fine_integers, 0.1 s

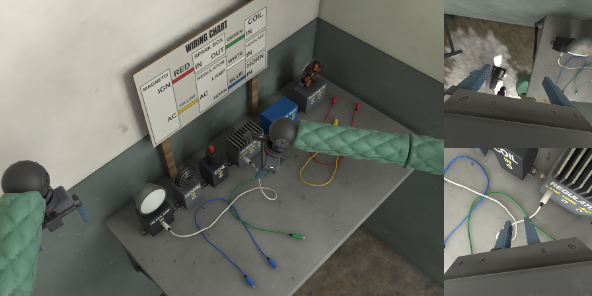R 803 -173 83, 22 25 -94, 76 -65 1, 26. L 822 421 352, 0 0 -100, 0 -100 0, 110. Base. Camera 165 376 1288, 52 -33 -79, -60 -80 -6
80298,-17256,8283,-26965,-12454,-4707,2623,82152,42108,35218,31400,6,-41,11000,0,0,0

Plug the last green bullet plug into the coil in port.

77801,-16671,7986,-24170,-16331,-4138,2623,82150,42111,35217,31398,8,-50,11000,3,1,2
